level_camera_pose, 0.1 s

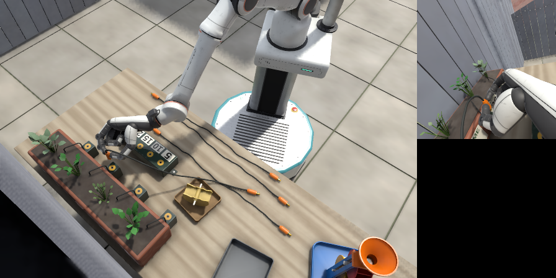R -335 957 555, -45 46 -77, -87 -2 50, 1, tips 24 50 154, 26 82 156, 9 64 89, -15 61 79, -31 60 72. Base. Camera 1086, 1 83 55, 100 -1 0
R416739389455546423413498550001t500500500i500500500m500500500r500500500l500500500 B500500500

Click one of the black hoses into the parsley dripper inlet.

R415743387455545423414498550000t503517491i503484491l501499500
